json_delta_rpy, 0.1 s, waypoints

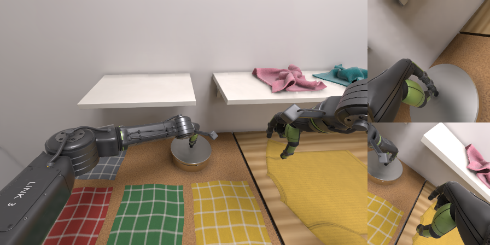R 403 -289 1103, 1 0 -100, 100 0 1, 42, tips 15 7 124, 15 86 126, 6 44 74, -10 40 66, -22 40 59. L 610 -76 917, 12 -2 -99, -93 34 -12, 0, tips 11 -38 123, 21 -42 122, 11 -58 127, -10 -43 56, -22 -42 51. Base. Head -3 38. Camera 110 -7 1423, 79 -4 -62, -5 -100 0

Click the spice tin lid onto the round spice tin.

{"right": {"position": {"x": -0.1, "y": 0.5, "z": -0.5}, "thumb": {"thumb_x": 0.0, "thumb_y": -0.7, "thumb_z": 0.0}, "index": {"index_x": -0.8, "index_y": 0.6, "index_z": 0.0}, "middle": {"middle_x": 0.0, "middle_y": 0.0, "middle_z": 0.1}, "ring": {"ring_x": -0.1, "ring_y": 0.9, "ring_z": -0.2}, "little": {"little_x": 0.2, "little_y": 0.0, "little_z": 0.1}}, "left": {"position": {"x": 0.0, "y": -2.0, "z": -0.3}, "rotation": {"roll": 0.0, "pitch": 0.3, "yaw": 0.0}, "grip": 0.01, "thumb": {"thumb_x": 7.3, "thumb_y": -27.6, "thumb_z": -12.9}, "index": {"index_x": -1.5, "index_y": 5.5, "index_z": -3.6}, "middle": {"middle_x": -5.3, "middle_y": 18.1, "middle_z": -9.8}, "ring": {"ring_x": -0.1, "ring_y": -0.2, "ring_z": -0.1}, "little": {"little_x": 0.8, "little_y": 0.0, "little_z": 0.9}}, "base": {"forward": -0.2, "left": 0.2, "turn_left": 0.0}, "head": {"pan": 0.0, "tilt": 0.5}}
